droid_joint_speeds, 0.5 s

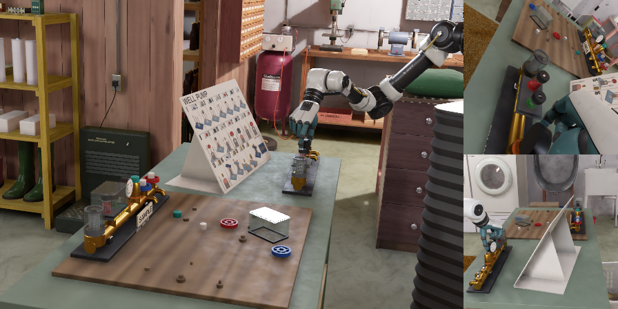R joints 11 39 106 44 -78 -7, 465 -404 988, 0 -1 -100, 95 30 0, 25, tips 16 20 124, 14 75 125, 7 44 66, -10 41 59, -21 40 53. Torso joints 446. Base. Camera 1891 808 1482, -65 -71 -28, -75 66 4

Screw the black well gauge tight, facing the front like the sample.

[0.19, -0.80, -0.15, -1.83, -0.45, 1.40, 0.90, 0.000, 0.000, 0.000, 0.000, 0.000, 0.000, 0.000, 0.002, -0.003, 0.000, 0.001, -0.003, -0.001, 0.002, -0.002, 0.000, 0.000, 0.000, 0.000]
